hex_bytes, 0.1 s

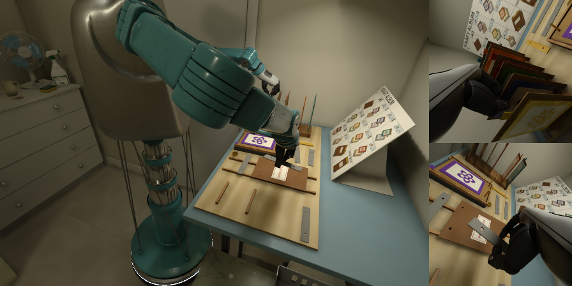R 222 425 562, -1 100 0, 67 1 74, 8, tips 18 30 106, 18 63 108, 6 44 63. L 279 357 1048, 19 91 37, -91 2 40, 0, tips 16 -40 124, 22 -53 125, 4 -54 125. Base. Camera 540, 0 52 85, 100 1 0

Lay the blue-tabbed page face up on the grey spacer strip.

87F8B68057F480B909FFF8008008008008008008008008007EC7FD7D0800800800FFF800800800800800800800800800800800800
